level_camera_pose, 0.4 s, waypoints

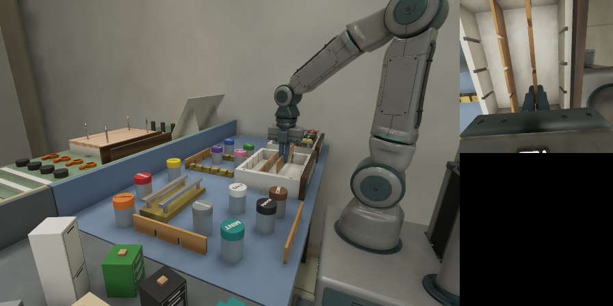R 195 273 805, 3 100 6, 91 0 -42, 5. Base. Camera 363, 0 30 95, 100 -2 0
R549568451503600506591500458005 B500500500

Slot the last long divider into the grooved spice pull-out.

R549569451503600508591500458000
